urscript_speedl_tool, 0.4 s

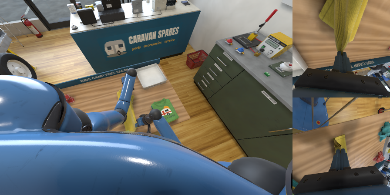R -68 742 160, -55 83 -8, -79 -54 -28, 4. L -196 743 528, -41 90 19, -89 -34 -31, 4. Base. Head 15 62. Camera 868, 0 88 47, 100 0 0

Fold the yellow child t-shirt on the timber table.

speedl(in_tool([0.000, 0.002, 0.003, 0.00, 0.00, 0.00]), a=5) # right
rq_move(251) # right
speedl(in_tool([0.000, 0.002, 0.000, 0.00, 0.00, 0.00]), a=5) # left
rq_move(253) # left
set_base([0.002, -0.005, 0.000])
set_head([0.00, 0.00])
